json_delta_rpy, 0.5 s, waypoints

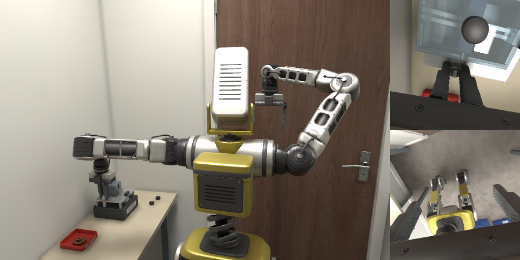R 322 -114 466, 0 0 -100, 0 -100 0, 110. L 162 618 118, 0 1 -100, 6 -100 -1, 15. Base. Camera -868 -159 707, 93 29 -23, 29 -96 -2

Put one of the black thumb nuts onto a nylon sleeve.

{"right": {"position": {"x": 0.1, "y": 0.3, "z": -0.1}}, "left": {"position": {"x": 0.0, "y": 0.0, "z": -0.9}, "rotation": {"roll": -0.5, "pitch": -0.1, "yaw": -0.5}, "grip": 0.29}}
